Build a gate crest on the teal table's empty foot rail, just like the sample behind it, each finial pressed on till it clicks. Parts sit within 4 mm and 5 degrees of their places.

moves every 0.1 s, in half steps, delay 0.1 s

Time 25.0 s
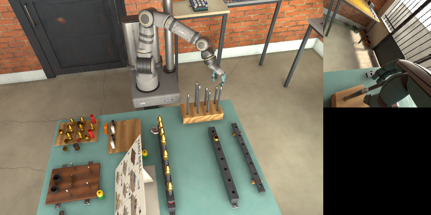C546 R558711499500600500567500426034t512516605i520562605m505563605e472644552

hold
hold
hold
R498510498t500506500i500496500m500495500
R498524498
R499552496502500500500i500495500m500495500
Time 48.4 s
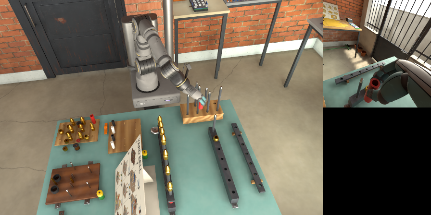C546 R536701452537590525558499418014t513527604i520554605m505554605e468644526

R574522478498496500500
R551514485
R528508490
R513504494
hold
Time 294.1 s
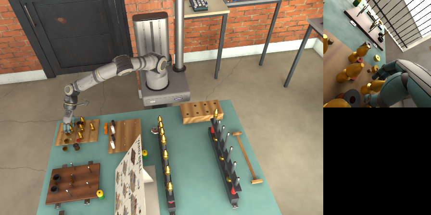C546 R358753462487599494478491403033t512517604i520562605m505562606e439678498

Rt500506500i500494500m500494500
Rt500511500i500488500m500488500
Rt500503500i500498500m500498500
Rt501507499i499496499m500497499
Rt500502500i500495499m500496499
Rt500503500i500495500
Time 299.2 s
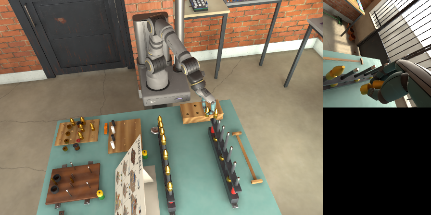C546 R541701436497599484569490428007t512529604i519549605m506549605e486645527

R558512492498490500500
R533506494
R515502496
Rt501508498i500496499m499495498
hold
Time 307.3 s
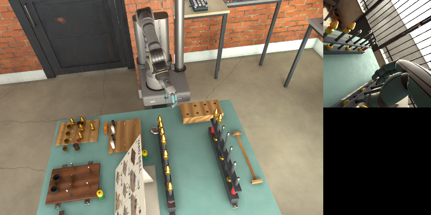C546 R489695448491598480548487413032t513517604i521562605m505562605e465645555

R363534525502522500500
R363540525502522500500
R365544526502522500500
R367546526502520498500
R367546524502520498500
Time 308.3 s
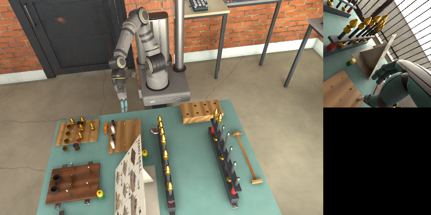C546 R433713459489598485519488403032t513517604i521562605m505562605e457648561

R365546524502522500500
R365546524502522500500e448516483
R365546526502522500500
R365546526502520498500
R365544526502520498500
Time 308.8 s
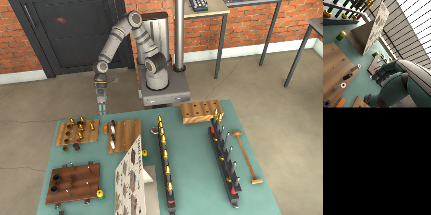C546 R405723465488599488504489401032t513517604i521562605m505562605e446652558

R365546526502522498500
R365546526502522500500
R367546526502522500500
R369546524502522500500
R374544523502520498500
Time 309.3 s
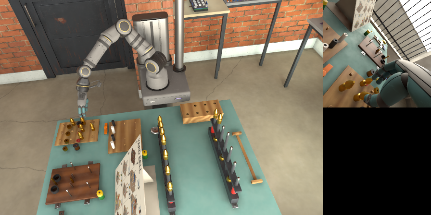C546 R377733471488599492489490401032t513517604i521562605m505562605e432661555

R388538521502518498500
R405532517500516500500
R432522513500512500500
R454514508
R477506503500504500500
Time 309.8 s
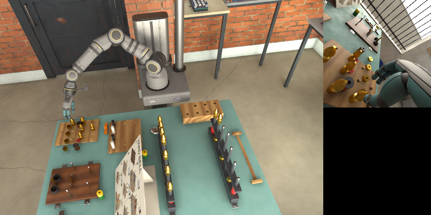C546 R358739475488599494479491403032t513517604i521562605m505562605e423671552

hold
hold
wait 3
R503500496
R505500497
hold
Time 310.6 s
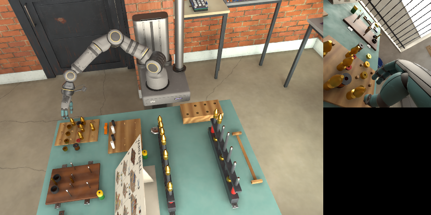C546 R357740475488599494478491403032t513517604i521562605m505562605e423671551

hold
hold
hold
R500510498
R502524498
R502550498
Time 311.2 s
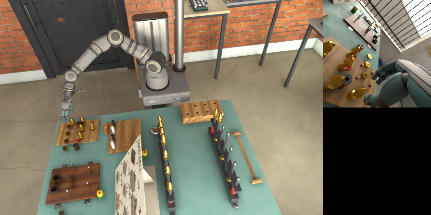C546 R357741475488599494478491403032t513517604i521562605m505562605e422672551

R502566498502500502500
R500566500
R500552500
R502530500
hold
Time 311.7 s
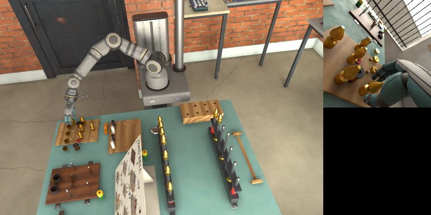C546 R357753475487599494478491403032t513517604i521562605m505562605e419677551

R502504498
hold
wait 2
Rt500503500i499497500m500498500
Rt500509500i499491500m500493500
Rt500512500i500489500m500489500
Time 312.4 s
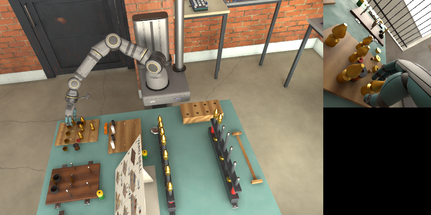C546 R357753475487599494478491403027t513520604i520558606m505559605e419677551

Rt500502500i500499500m500500501
Rt500505499i500497499m500498500
Rt500502500i500497500m500496500
Rm500495500
Ri500499500m500498500
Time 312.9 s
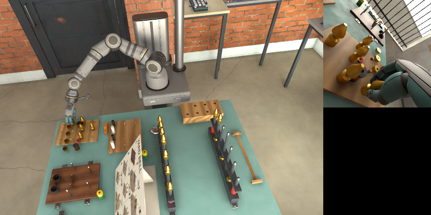C546 R357753475487599494478491403012t513527604i520551606m505552605e419677551

Rt500503499i499498499m500498499
Rt501508498i499497499m500497498
R500496498t501510497i499496499m500496498
R500484498
R500466498i500495498m500495498e511480495
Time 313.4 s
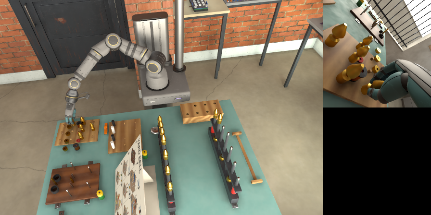C546 R357753475487599494478491403008t513530604i519550605m505551605e420677551

R506444497t500507498e519468497
R515430494500498500500e525460497
R532434488500496500500e528458502
R551444481500492500500e530456502
R575452470500490500500
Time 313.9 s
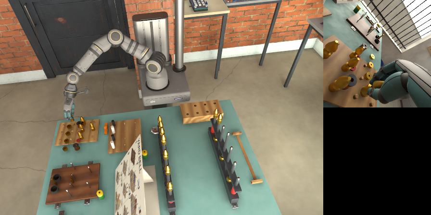C546 R361741473487599494480491402007t513530604i520547604m505551605e424669551

R596450463500488500500i499498500
R611448457500486500500
R619446454500484500500
R622444452500484500500
R624442453500484500500
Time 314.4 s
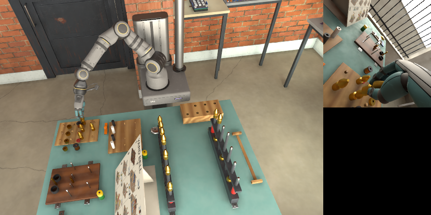C546 R383730465487599492490491401007t513530604i520548605m505551605e435658552

R623442454500484498500
R623444454500482498500
R623444454500482498500
R624444453500484500500e566466487
R624442453500484500500e566470487
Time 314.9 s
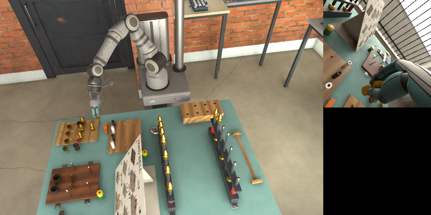C546 R409718455488599491501491400007t513530604i520548605m505551605e448649550

R624444453498484500500e562474488
R622444452498482498500e552480491
R622444452498484498500e544486492
R622442452500484500500e535490493
R624442453500484500500e529492492
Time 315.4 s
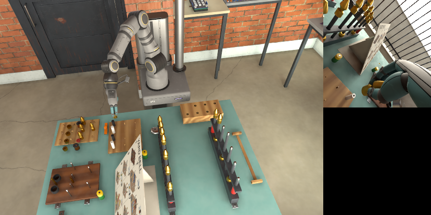C546 R434706446489599489513490401007t513530604i520548605m505551605e460645548

R623442454500482500500
R623442454500482500500
R621442454500484500500
R622442452498484500500
R622444452498484498500
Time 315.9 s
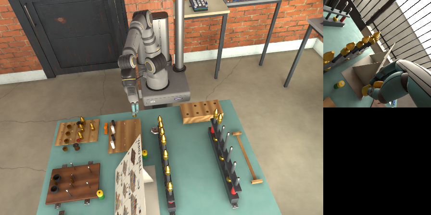C546 R460694436490599488524491403006t513530604i519547604m505551605e466643543

R623446454498484498500
R623454456500484500500
R627464461500484500500
R630480467500482500500
R631496474498482500500
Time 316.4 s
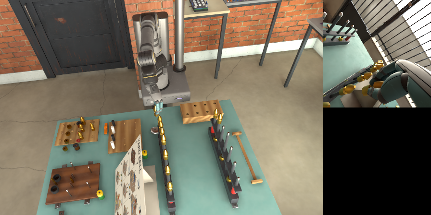C546 R486685427491599487535490407006t513530604i519547604m505551605e475643535

R634512482498482500500
R635522484498484500500
R637528487500484498500
R637530487500484498500
R637530489500482500500
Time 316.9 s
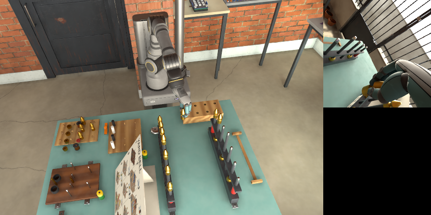C546 R515689424493599485546490412006t513530604i519547604m505551605e485644528

R639530489498482500500
R635530488498482500500e567526467
R631528490498484500500t499507498
R615524490500486500500
R596520491500488500500
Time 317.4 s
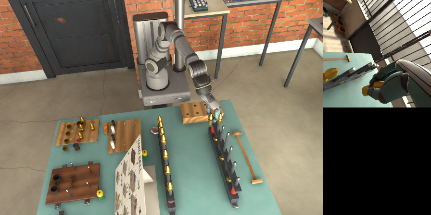C546 R543695422494599484557490418006t513530604i519547604m506551605e499649521

R568516493500492498500
R545510496498494498500
hold
R508500499
hold
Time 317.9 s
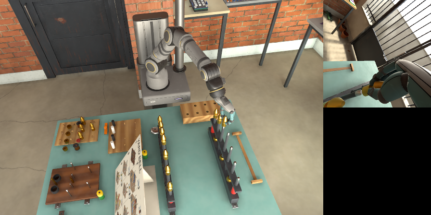C546 R553697421496599483560489421006t513530604i519547604m506551605e503653518

hold
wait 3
R494498499
hold
R494498501
hold
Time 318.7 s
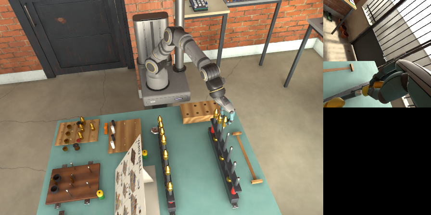C546 R553697421496598483560489421006t513530604i519547604m506551605e503652518

hold
hold
R500504500502500502500
R502508500503500505500t500512495i500497498m499491496
R502516502t501516494i499494498m499489495
R502520502504500503500t501516493
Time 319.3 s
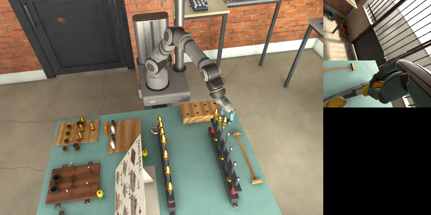C546 R553698421494599485560491421005t513531603i520546604m505551605e504653518

R500526502t501520491i498492497m499486493
R500530500i499493497
R498536498t501518493m500487494
R498538498t501516494i499496499m501489496
R496536499t502515494i499496498m502491496
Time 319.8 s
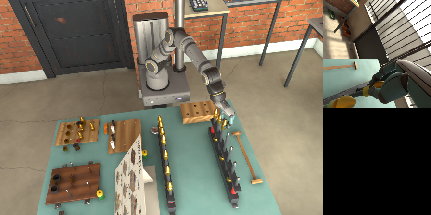C546 R554703421494599485560491421004t512532603i520544604m504552605e504653518

R498540500t502512496i499497499m501491497
R498538498t503509497i499499499m501492497
Rt503504499i499501500m500492497
R499526496t503501500i500502501m500493498
R498518498
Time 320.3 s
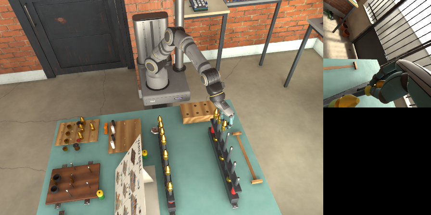C546 R554704422494598484560490421004t510534602i519545603m505555606e504653518

R498502498
R498486498
R498480498
R498476498t501502500
Rt499505499i500499500
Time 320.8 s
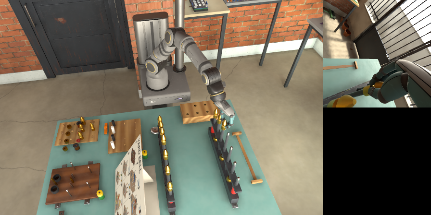C546 R554702421493599486560492421005t513531603i520546604m505552606e504653518

R496486499t499507498
Rt500508497i499498499m500494498
R498496500i499498499m500493497
Rt500509497i499497499m500492497
Rt501507498i500497499
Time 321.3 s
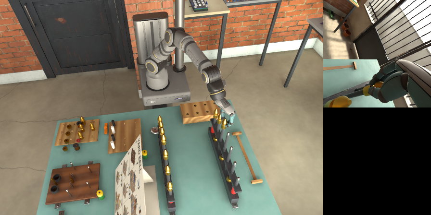C546 R554701421493599486560492421004t513532603i519546604m505553606e504653518

R498504500t501506498i500498499
R498508502t501504499i500499500m500493498
R498514502t500503499i500501500m500494497
R500514502502500500500t500501500m500495498
Rt499501500m500496498
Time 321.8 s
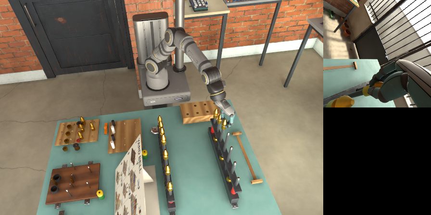C546 R554703422493599486560492421005t513531604i520546604m506552606e504653518

R498504500t499500500i500501501
Ri500501501m500497499
hold
Rt499500500i500501500
Rm500498499
Rt500501500m500499500
Rt500499500m500501500
Ri500501500m500502500
Rt500497500i500502500m500502500
Rt500497500i500503500m500503500
Rt500493500i500507500m500505500
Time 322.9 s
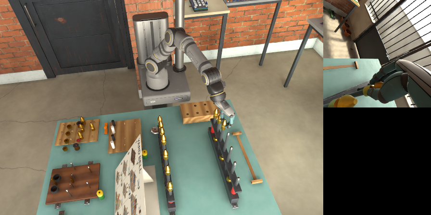C546 R554703422493599486560493421011t513528604i520549605m506554606e504653517

Rt500489500i500512500m500509499
Rm500507499
hold
hold
hold
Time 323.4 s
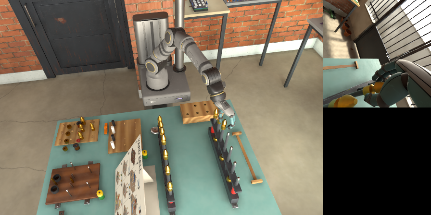C546 R554703422493599486560493421032t513517604i520561605m506563605e504653517

R498496500
R498484500
R498466500
R496436499
R492412501500502500500
R481414503500508500500
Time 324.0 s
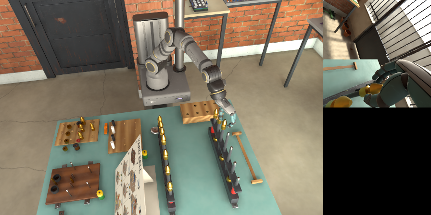C546 R554697422493599486560493421033t513517604i520562605m506563605e504653517

R467434507500514500500
R447468515500524500500
R431492521500532500500
R414506524498540500500e470470554
R403512527498544500500
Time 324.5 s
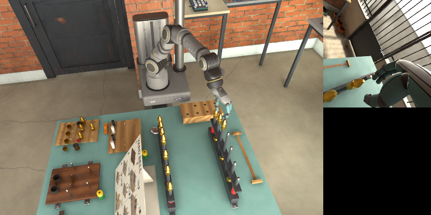C546 R545687424491599487548493413033t513517604i520562605m506563605e499649524

R397514528500546500500
R395514530500548500500
R393514530500550500500
R395514530500550502500
R395514530500550502500
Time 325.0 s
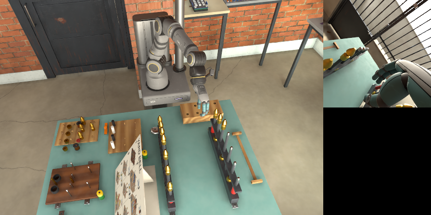C546 R523690431488599490516492402033t513517604i520562605m506563605e488644533

R395514528500548502500
R395514528500548500500
R395512528500548500500
R395512530500550500500
R395512530500550502500
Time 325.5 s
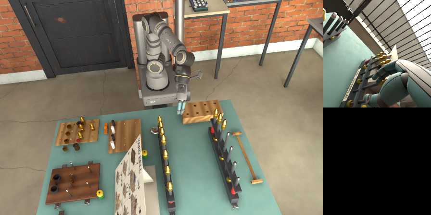C546 R502693437485599494482492402033t513517604i520562605m506563605e472643535

R395514530500550502500e450504511
R395514528500550502500e456504510
R397514528500548500500
R395514528500548500500
R395516530500548500500
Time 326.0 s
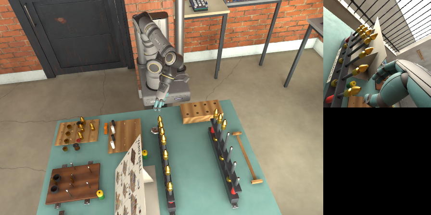C546 R480696444484599499448491415033t513517604i520562605m506563605e463644538

R395520530500550500500
R395524530500550500500
R395530528500550500500e495502507
R395534528500548502500
R395540528500548502500
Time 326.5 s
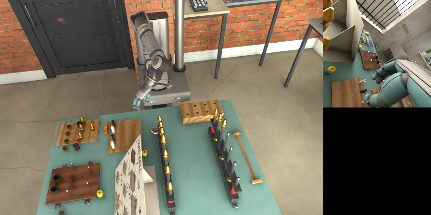C546 R458701450485599504422491438033t513517604i520562605m506563605e461644540

R395544530500548502500
R397546530500548500500
R397548528500548500500
R395548528500548500500
R395546530500550500500
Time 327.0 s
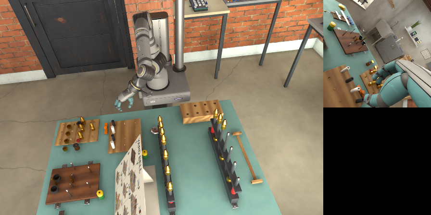C546 R436710457487599509405491469033t513517604i520562605m506563605e469643537

R395542530500548502500
R395542530498548502500
R393544528498548502500
R393548528498548500500
R393548530500548500500
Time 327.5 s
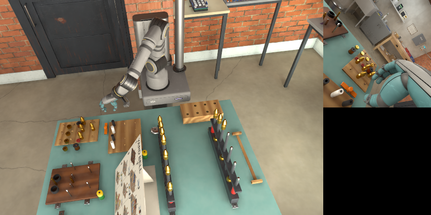C546 R415720463491599512401490504033t513517604i520562605m506563605e487648517

R393548530500548500500
R393546532500550500500
R395546532498550500500
R395546532498548502500
R397544530498546502500
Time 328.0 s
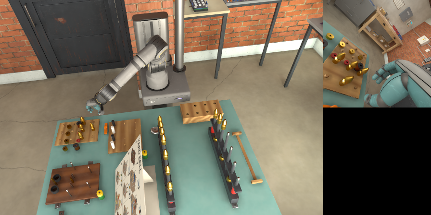C546 R393730470496599515408491538033t513517604i520562605m506563605e478660497

R399544528500544502500
R412538526500540500500
R426532522500534500500
R447522517498524500500
R466514511498516502500
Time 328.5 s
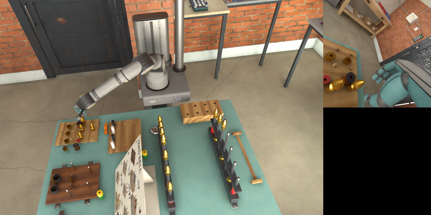C546 R374738475501599515423491564033t513517604i520562605m506563605e461673489

R483508506
hold
hold
R500500500500500500500
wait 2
R500510498
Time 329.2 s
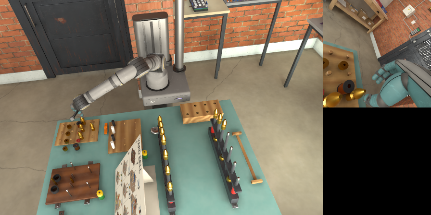C546 R371740476501599514427491568033t513517604i520562605m506563605e459674488

R500524498
R502550498
R502568498
R502566498
R500552498
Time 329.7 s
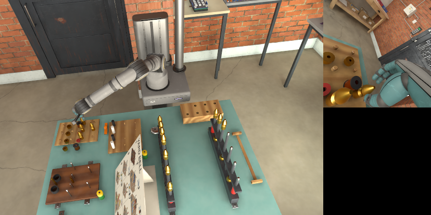C546 R371749476501599514427491568033t513517604i520562605m506563605e458679486

R500530498
hold
R502504500500502500500
hold
hold
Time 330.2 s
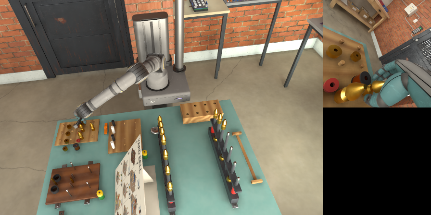C546 R371753476501599514427491568033t513517604i520562605m506563605e458681485

R500498500t500503500i500498500m500497500
Rt500508500i500493500m500492500
Rt500512500i500489500m500488500
Rt500501500i500499500m499499500
Rt500505499i500498500m499497499
Rt500502500i500496500m500496500
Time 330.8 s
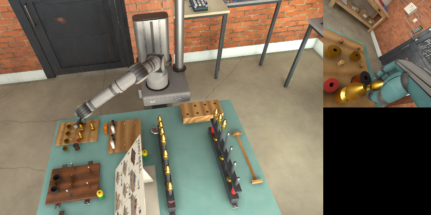C546 R371753476501599514427491568018t513524604i520555605m505555605e458681485

Ri500496500m500495500
Rt500502501i500496500
Rt500501500i500499500
Rt500505498i500497499m500497498
Rt501509497i499496499m500495498
